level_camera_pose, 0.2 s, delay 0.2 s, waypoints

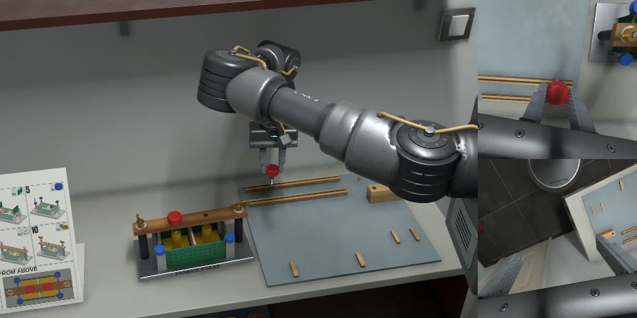R 604 615 1086, 0 100 0, -100 0 1, 110. L 73 905 1209, 0 100 0, -100 0 -3, 31. Base. Camera 1066, 0 59 81, 100 1 0
R651654521500600500400500501110 L518726552500600500400500497031 B500500500

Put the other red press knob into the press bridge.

L481722531500600500440500420021
